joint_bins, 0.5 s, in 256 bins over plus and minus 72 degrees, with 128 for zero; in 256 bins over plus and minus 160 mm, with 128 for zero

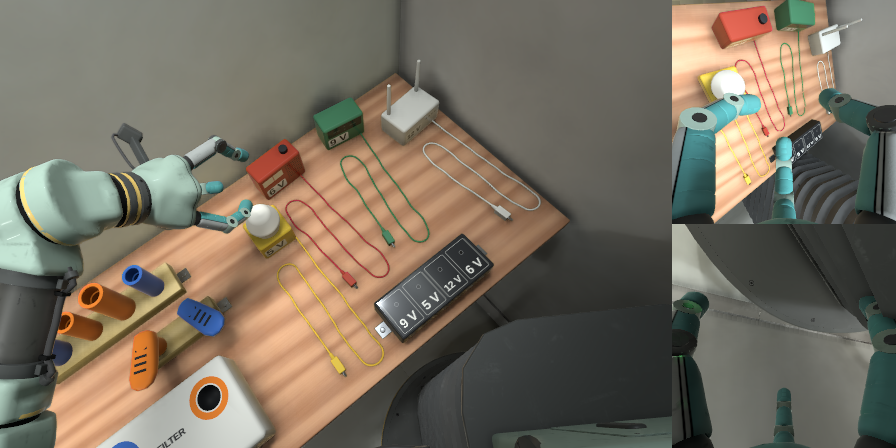R joints -32 7 -10 69 8 -35 4, 45 -231 372, 12 0 -99, 94 32 11, 142, tips 0 -82 147, 71 41 147, -71 41 147. L joints 0 84 15 108 -95 82 -47, 444 421 1042, 46 -47 -75, 59 -47 66, 59, tips 0 45 147, 29 -17 147, -29 -17 147. Torso joints 347. Camera 130 240 1539, 42 7 -90, -9 -99 -11

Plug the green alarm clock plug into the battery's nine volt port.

128 128 128 129 128 127 128 255 128 128 128 128 128 128 128 128 128 171 119 82 143 89 136 201 49 128 116 128 122 132 127 134 132 127 127
